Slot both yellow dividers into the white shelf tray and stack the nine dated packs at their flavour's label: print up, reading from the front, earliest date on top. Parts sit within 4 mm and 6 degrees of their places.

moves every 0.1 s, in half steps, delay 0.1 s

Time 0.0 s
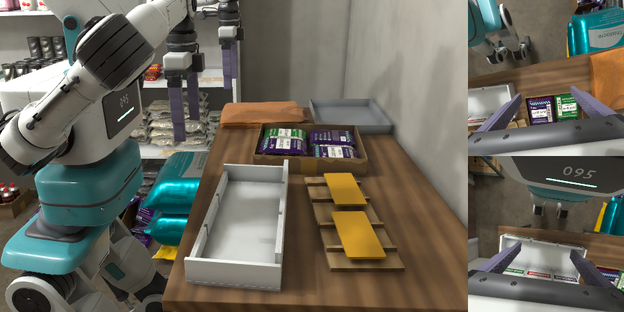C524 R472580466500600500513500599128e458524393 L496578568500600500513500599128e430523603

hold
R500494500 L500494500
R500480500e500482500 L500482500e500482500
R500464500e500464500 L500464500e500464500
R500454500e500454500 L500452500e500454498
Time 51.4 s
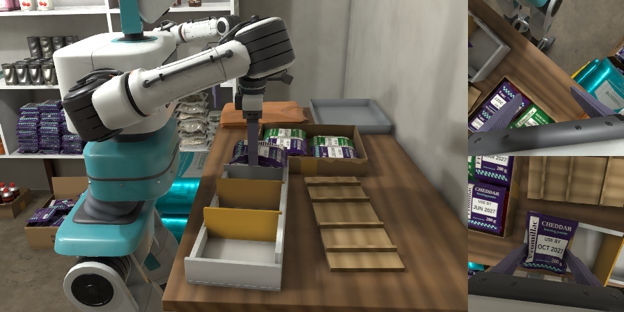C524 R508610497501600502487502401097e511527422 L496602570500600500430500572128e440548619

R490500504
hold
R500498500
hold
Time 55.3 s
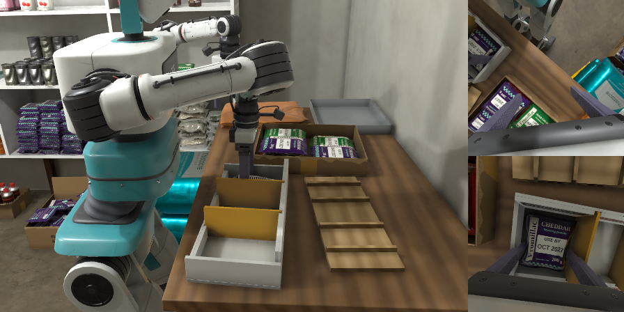C524 R506634498499600495486495401107e514538432 L496602570500600500430500572128e440548619

R500474502
R500468502
R500478500
hold
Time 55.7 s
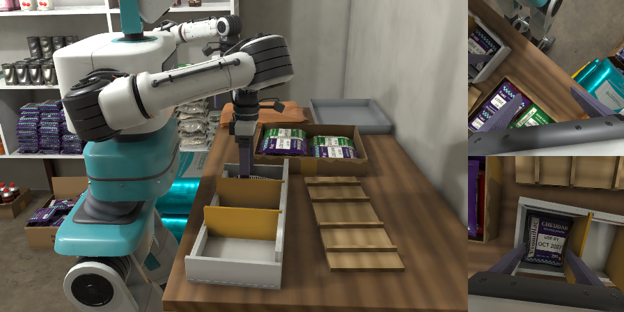C524 R506628498499600495486495401102e513536431 L496602570500600500430500572128e440548619

hold
hold
hold
R500480500 L518502491500512500500
R500456500 L541506477500528500500
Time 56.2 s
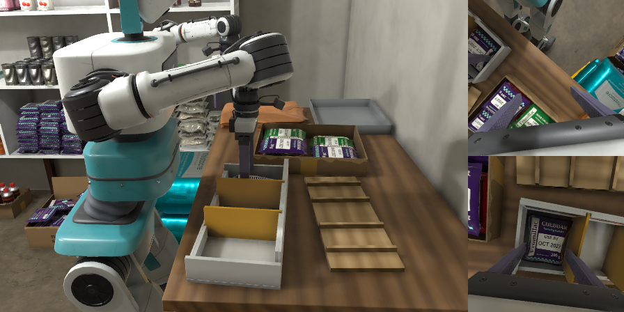C524 R505626498499600495487495401102e513535431 L497602569500600500433500574128e442549619

R502428500 L569512464500544500500
R502410500 L592516455500558500500e627564472
R508410494 L602518447500568500500e627554458
R520424489502500500500 L606520445500570500500e616524452
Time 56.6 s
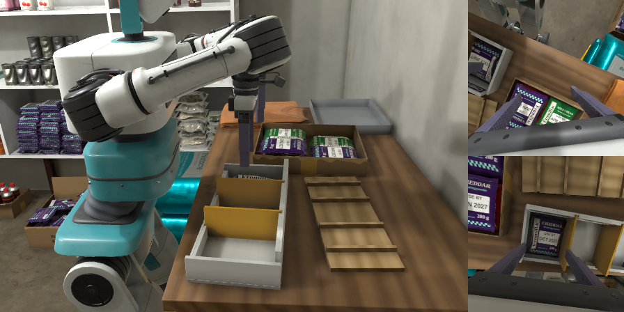C524 R506608498499600495487495401102e511526427 L515606560500600500468500595128e468562613

R551448474 L602528447500566498500e596510451
R581470459502500500500 L593534455500560496500e576514452
R598488449504502500500 L565538468500542498500e547518466
R602502447 L537536483500524498500
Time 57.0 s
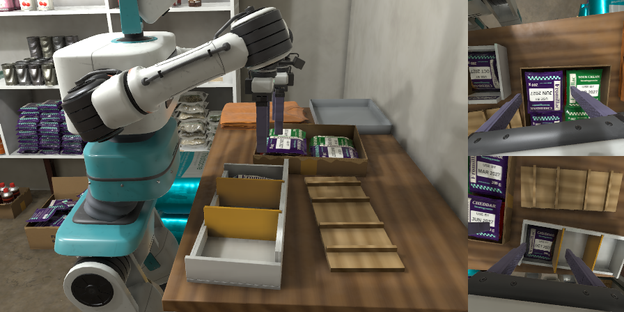C524 R522600490499600498486498401102e511525418 L534612550499600500511500599128e485565603

R600508449502500498500 L516522495
R592508455502500498500 L504508500500502498500
R569508464502500498500 L500500500
R547504475502500498500
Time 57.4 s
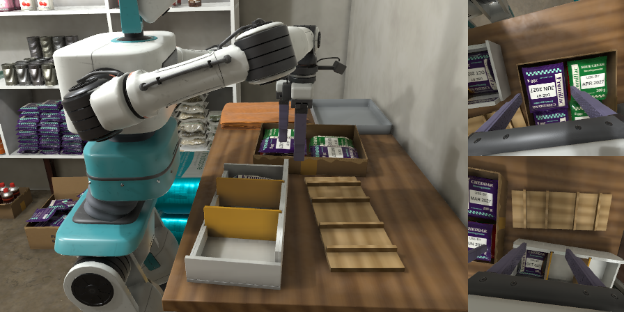C524 R541602480499600500486500401102e512530412 L536615549500600500515500599128e486566602

R524502489
hold
hold
hold
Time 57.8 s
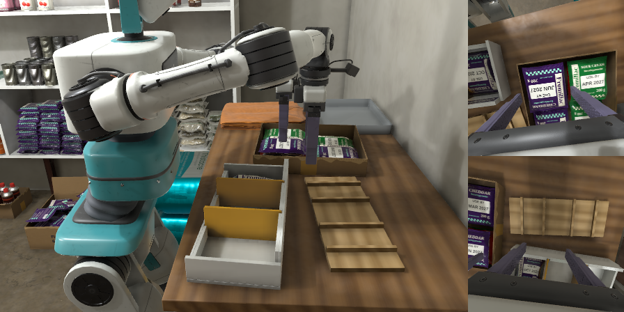C524 R544602479500600500486500401102e512531411 L536615549500600500515500599128e486566602

hold
L500526502
L500552502500502500500
L500562502
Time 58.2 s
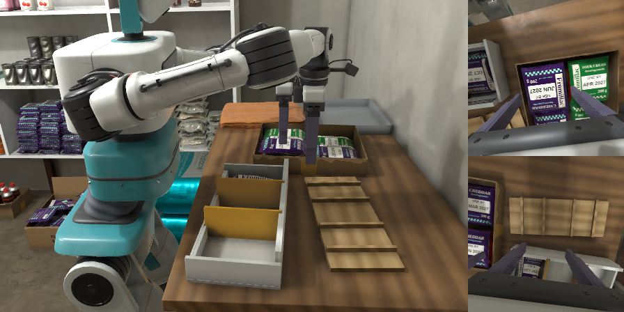C524 R544602479500600500486500401102e512531411 L536621550500600500516500599128e485568603

L500554500
L500532500
L500510500
hold
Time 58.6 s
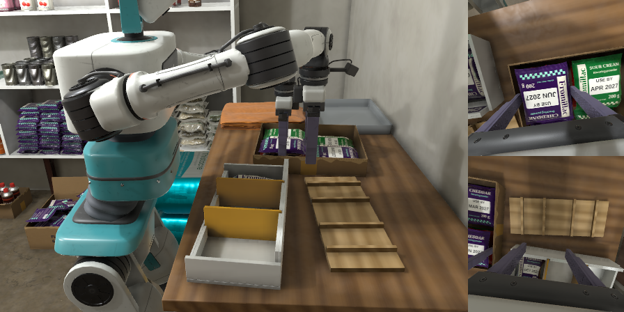C524 R544602479500600500486500401102e512531411 L536628550500600500516500599128e484571603

L500500500500500500467
hold
hold
hold
hold
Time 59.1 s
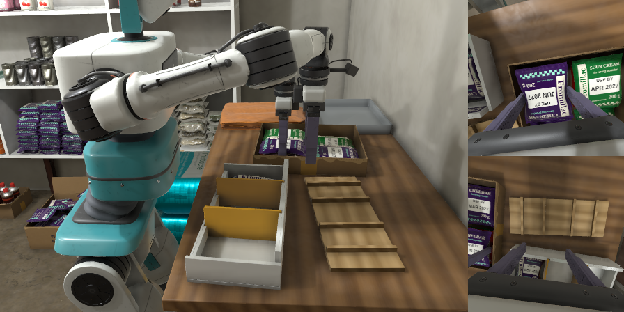C524 R544602479500600500486500401102e512531411 L536628550500600500516500599099e484571603

hold
hold
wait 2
L500478500
L500454498
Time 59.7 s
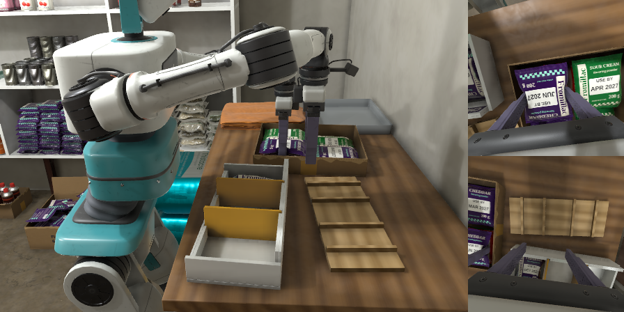C524 R544602479500600500486500401102e512531411 L536627550500600500516500599097e484570603

L496434492
L489422480e518468495
L474434447e528462487
L457456417e539460475
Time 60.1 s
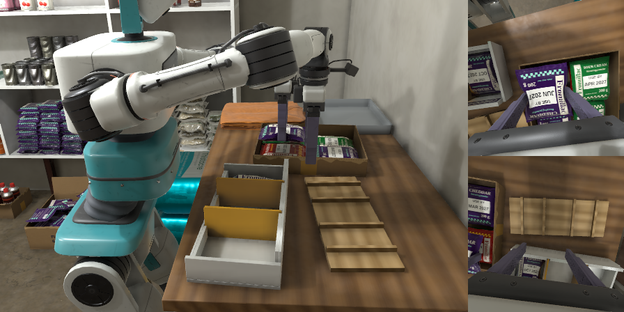C524 R544602479500600500486500401102e512531411 L533612544500600500516500599097e488564601

L447476398e545468465
L443490392e552472454
L442500390e556484442
L443502392e556484434
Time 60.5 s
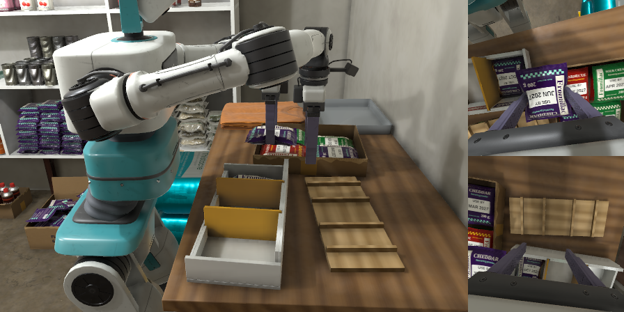C524 R544602479500600500486500401102e512531411 L522609521500600501516499599097e499558591

L445502396e552478430
L449502404e548486424
Re498496500 L460504425e538494437
L474502451
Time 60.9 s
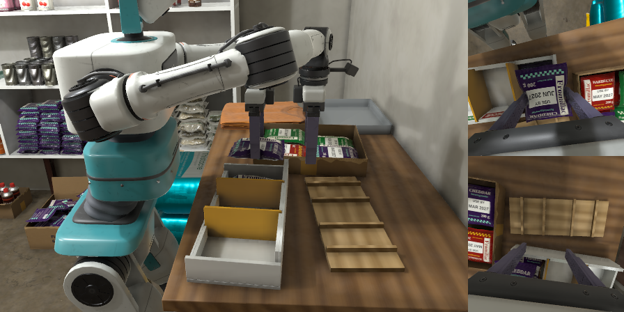C524 R544603479500600500486500401102e512531411 L511610501500600501516499599097e510555575

L487498476
hold
hold
hold
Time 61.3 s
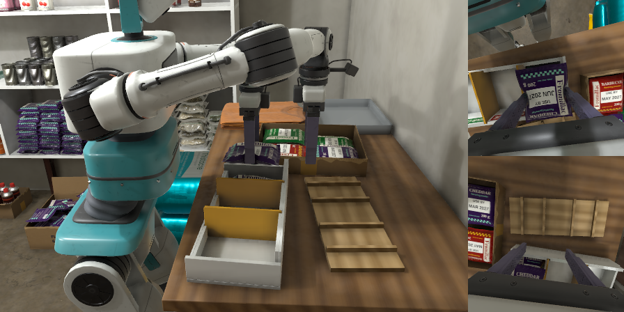C524 R544602479500600500486500401102e512530411 L509610498500600500516500599097e511555572

hold
L500520500500500500490
L500544500
L498564502
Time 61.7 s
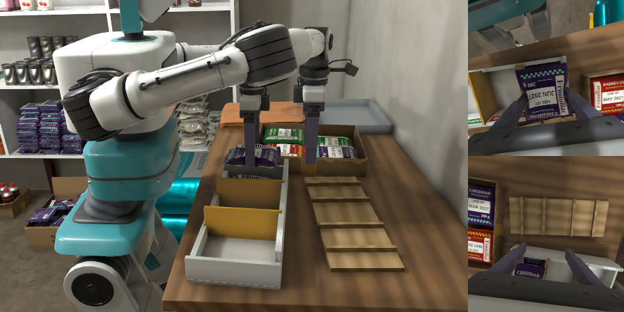C524 R544602479500600500486500401102e512530411 L509615498500600500516500599097e511558573

L498574502
L500564500
L500544500498500498523
L500522500
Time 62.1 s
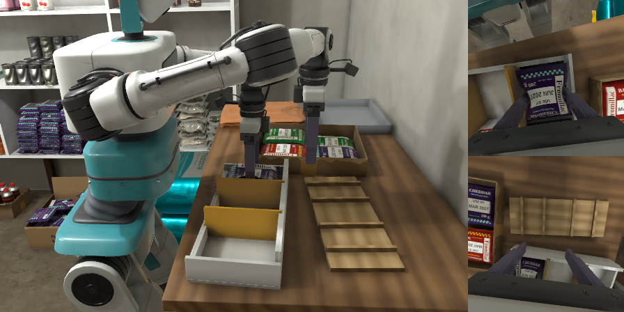C524 R544602479500600500486500401102e512530411 L509628498500600500516500599090e509565574

L500506500500500500500
L500500500
hold
hold
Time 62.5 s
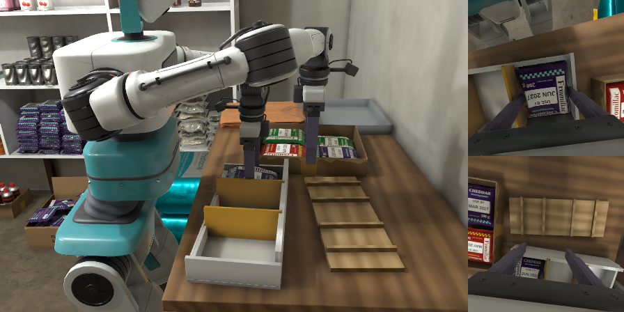C524 R544602479500600500486500401102e512530411 L509629498500600500516500599113e509566574

hold
hold
hold
hold
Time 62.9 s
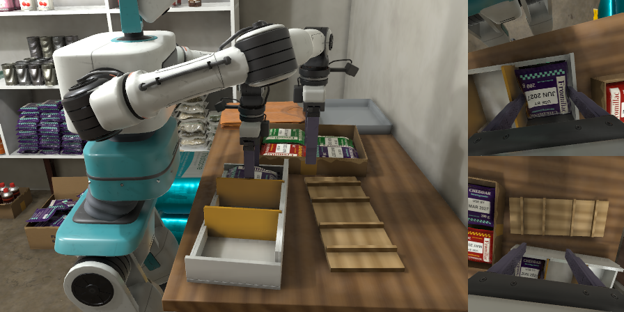C524 R544602479500600500486500401102e512530411 L509629498500600500516500599113e509566574

hold
hold
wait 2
R500500498 L500498502
R499500482 L500490502
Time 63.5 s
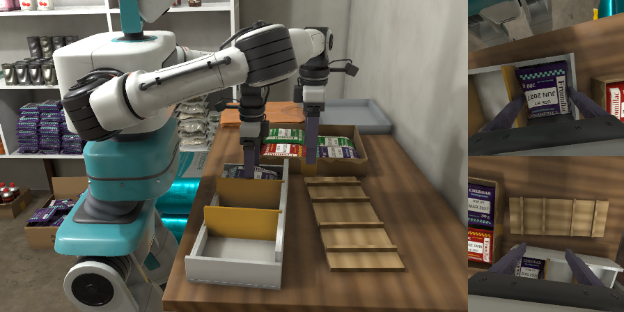C524 R544602479500600500486500401102e512530411 L509629498500600499516501599113e509566574

R499500462 L500480502
R498498434 L500474502
R499500414 L500472500500500500494
R497500406 L500462500
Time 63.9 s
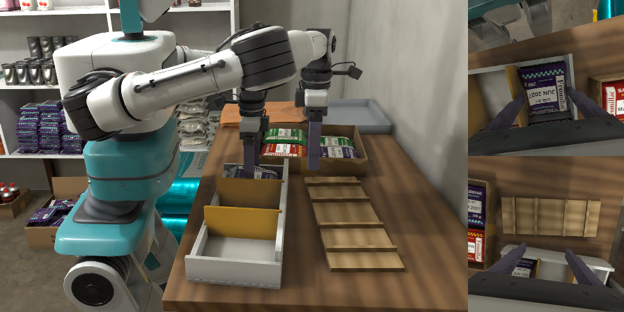C524 R544602466500600500486500401102e509530399 L509624498500600499516501599113e510563574

R497500410 L502450500
R498500430 L504434500
R500500452 L512424508502498500503
R499500476 L541436527
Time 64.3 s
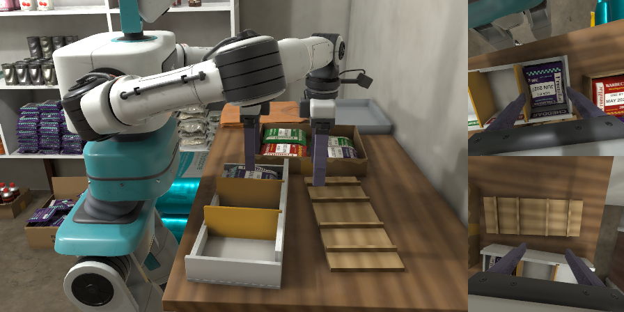C524 R544602450500600501486501401102e504531386 L510611499500600500515500599107e511556574

L571458546500500500506
L592480563e479486543
L602494569500500500504e479492539
L606504569e483498527
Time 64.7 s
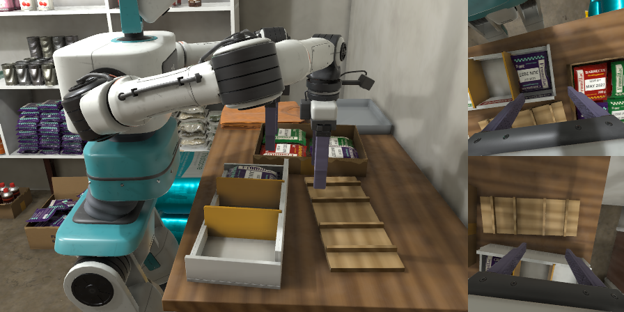C524 R544602449500600500486500401102e504531385 L529605511500600499515501599117e506553582

L606508571502500500503
L608510572
L608512572500500498503
L608516572
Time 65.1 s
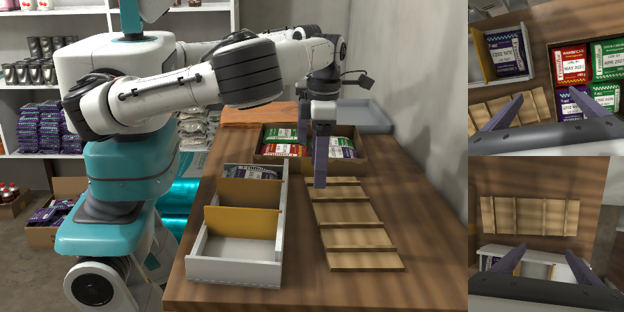C524 R544602449500600500486500401102e504531385 L552606527499600499515501599123e505553584

L606522569502500496503
L598534563
L586546555
L559550536
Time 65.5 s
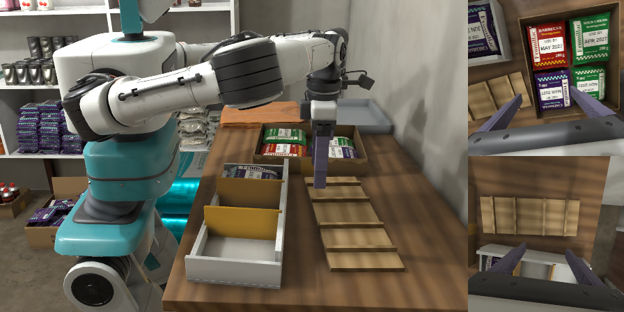C524 R544602449500600500486500401102e504531385 L573613541499600499515501599126e508555578

L529546517
L512528506
hold
L500502498
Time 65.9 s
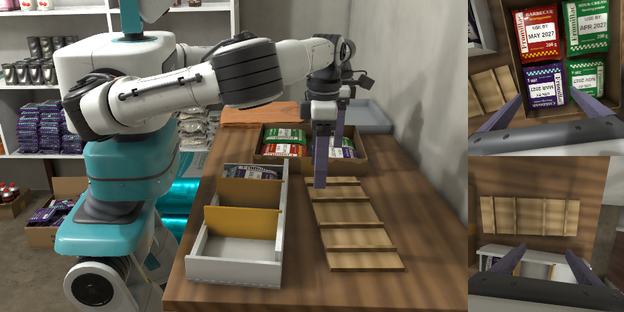C524 R544602449500600500486500401102e504531385 L577619544500600500515500599126e509558577

hold
L500504500
L500516502e502498500
L498534502
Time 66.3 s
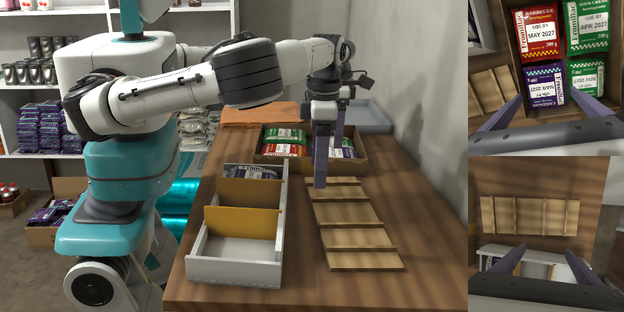C524 R544602449500600500486500401102e504531385 L576621544500600500515500599126e509558577

L498548500
L498556498
L500548498
L500536500
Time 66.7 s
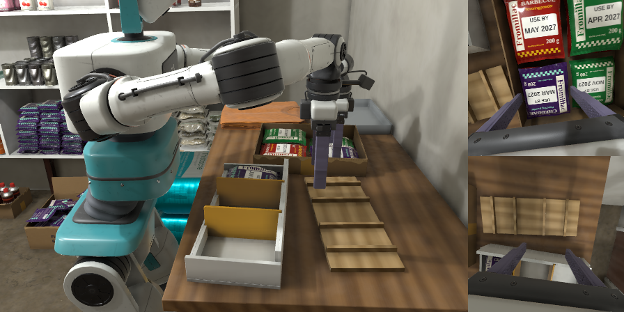C524 R544602449500600500486500401102e504531385 L576631544500600500515500599126e508562577

L500518500
hold
hold
L500500500500500500469
hold
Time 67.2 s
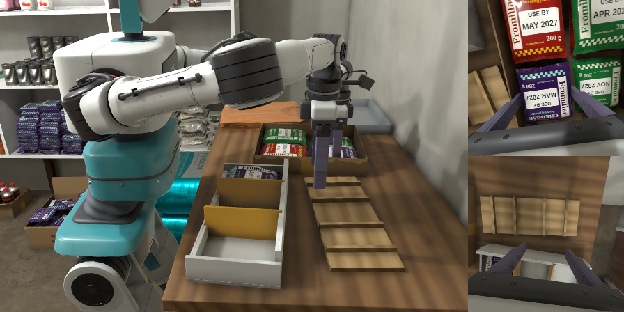C524 R544602449500600500486500401102e504531385 L576634544500600500515500599126e508564577

hold
hold
hold
hold
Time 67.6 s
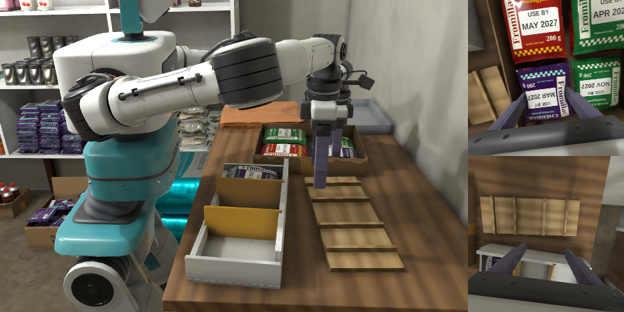C524 R544602449500600500486500401102e504531385 L576634544500600500515500599098e508564577

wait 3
L500496500
L500478500
L500454500
L500426500
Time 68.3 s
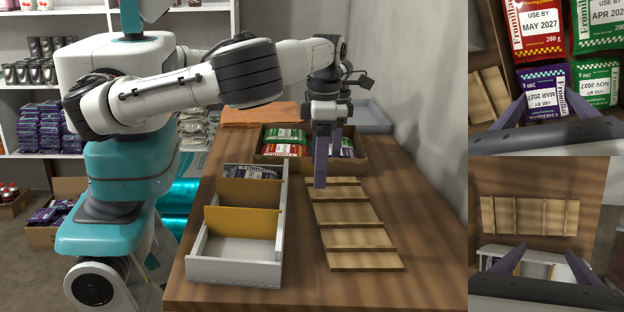C524 R544602449500600500486500401102e504531385 L576631544500600500515500599097e508562577

L496406496
L473412479e498458512
L445432462
L420460447500500502500
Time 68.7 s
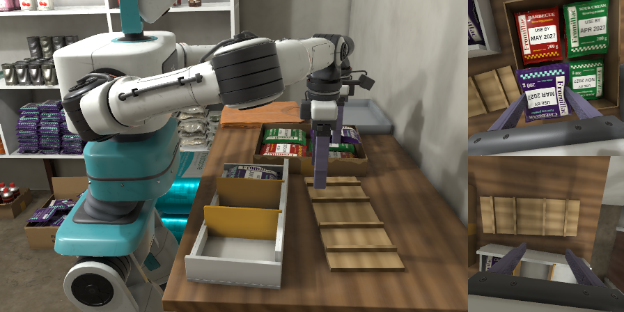C524 R544602449500600500486500401102e504531385 L572613541501600500515500599097e507554580

L404478435
L396494431
L394500429
L394502429e500500500
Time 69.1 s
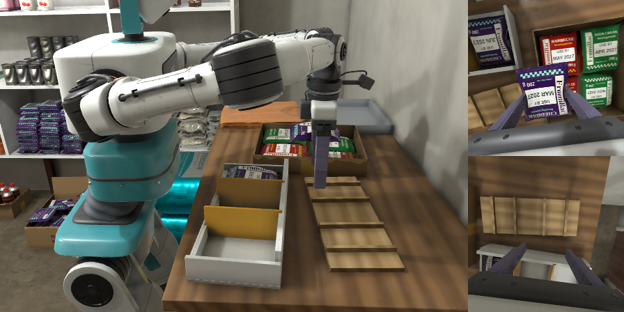C524 R544602449500600500486500401102e504531385 L552609527501600501515499599097e505555584

L396502427
L396502427
L394504429
L400502433
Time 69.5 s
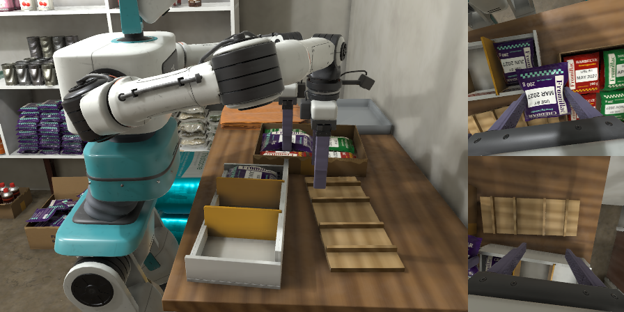C524 R544602449500600500486500401102e504531385 L529609511501600501515499599097e507555581

L408502437
L428502450
L451502466
L477500483
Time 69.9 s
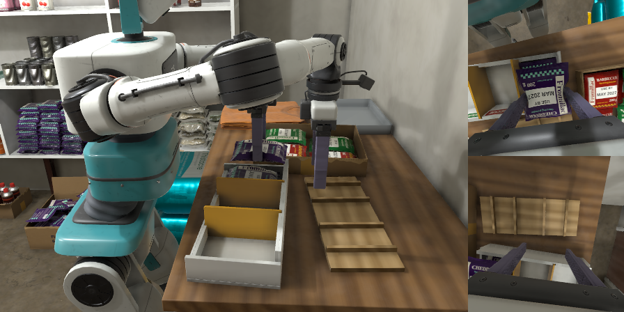C524 R544602449500600500486500401102e504531385 L512610499501600501515499599097e511556573

L492500494
hold
hold
hold
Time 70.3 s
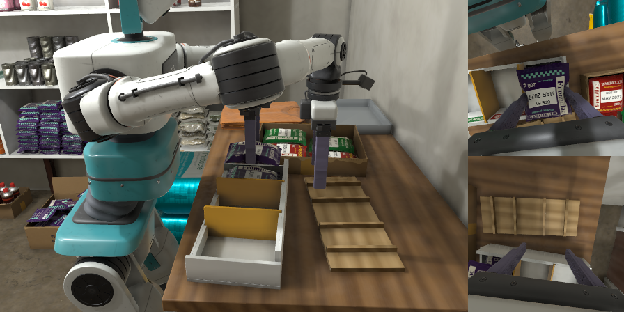C524 R544602449500600500486500401102e504531385 L510610498500600500515500599097e511556572

hold
L498526502500500500490
L496554504
L496562504
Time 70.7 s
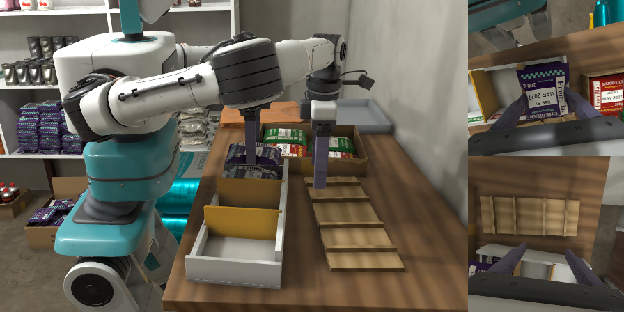C524 R544602449500600500486500401102e504531385 L509614498500600500515500599097e511559573

L498554502500500500516
L500532500
hold
hold
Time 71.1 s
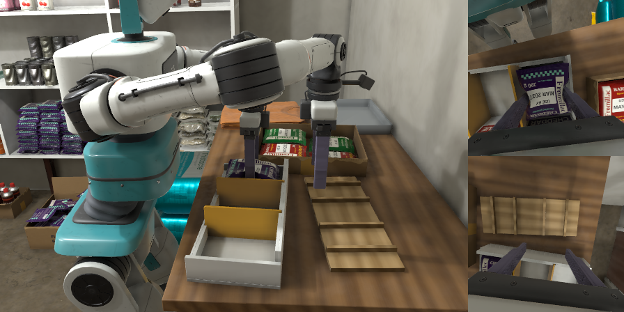C524 R544602449500600500486500401102e504531385 L509623499500600500515500599090e510563573

hold
hold
hold
hold
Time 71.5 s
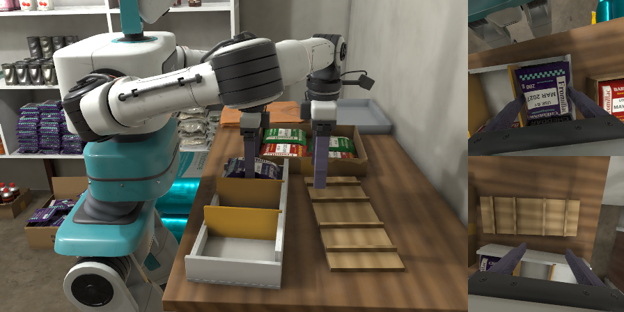C524 R544602449500600500486500401102e504531385 L509623499500600500515500599113e510563573

hold
hold
hold
hold
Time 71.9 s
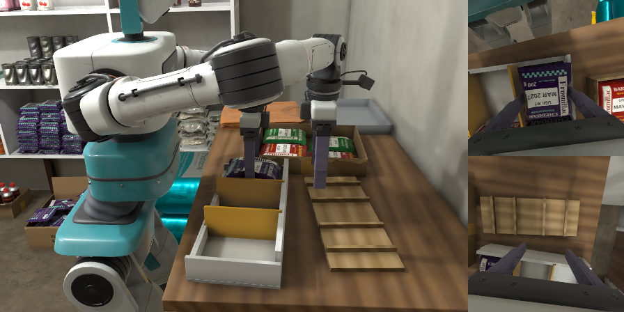C524 R544602449500600500486500401102e504531385 L509623499500600500515500599113e510563573

hold
hold
hold
hold
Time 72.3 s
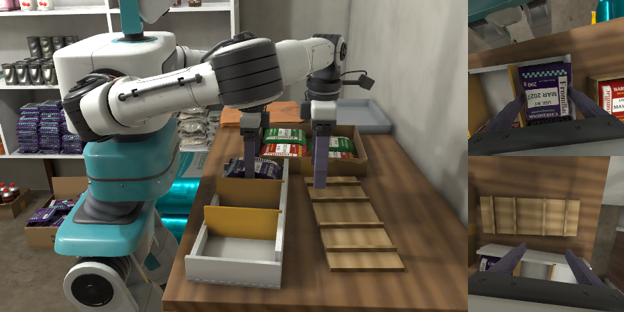C524 R544602449500600500486500401102e504531385 L509623499500600500515500599113e510563573

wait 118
L498490500
L500480500e502482502
L500474500
L500472500500500500494
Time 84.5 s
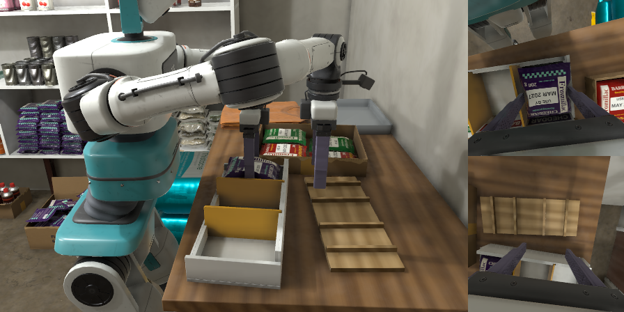C524 R544602449500600500486500401102e504531385 L509620499500600500515500599113e510561573

L500462500
L502450504500500500495
L511444526
L522446555500500500504
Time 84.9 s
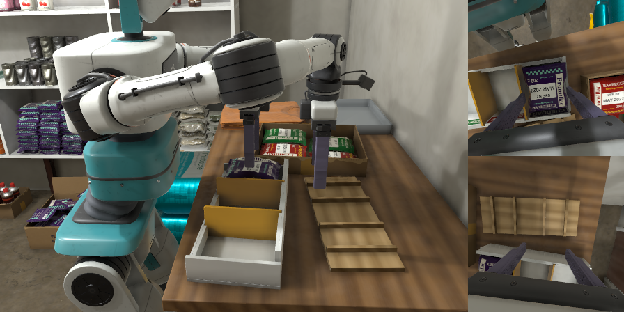C524 R544602449500600500486500401102e504531385 L510610501500600500515500599108e510555575

L535464587
L542484609500500500503
L544498621
L546504622500500500503
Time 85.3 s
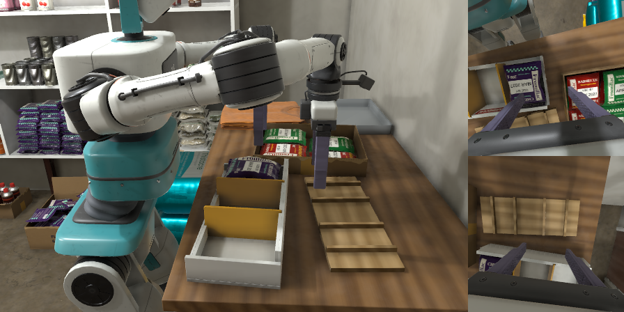C524 R544602449500600500486500401102e504531385 L518605523500600499515501599114e497554594

L546508622
L546508622502500500503
L546508624
L548510624502500500503e447494534
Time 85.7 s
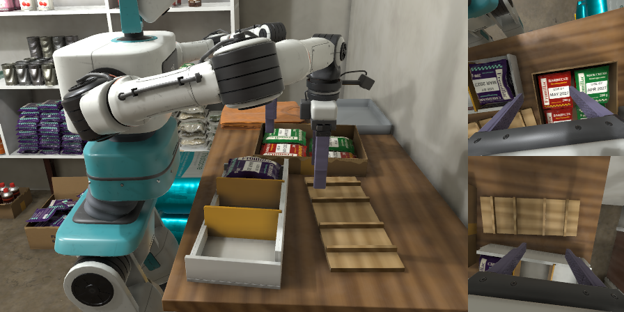C524 R544602449500600500486500401102e504531385 L528606550499600499516501599120e482556607

L548512622e455492527
L546518620
L542532611
L537544597
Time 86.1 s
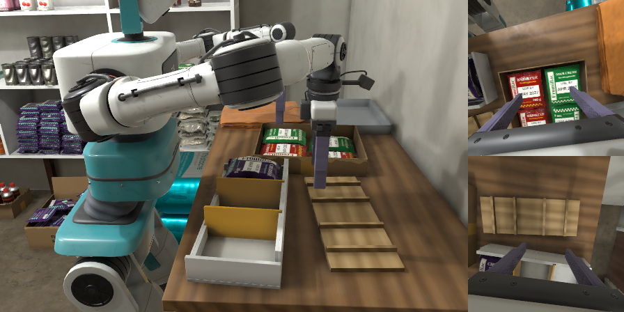C524 R544602449500600500486500401102e504531385 L538611576499600499516502599123e473555611

L526548565
L515544532
L506528510502500498500
hold
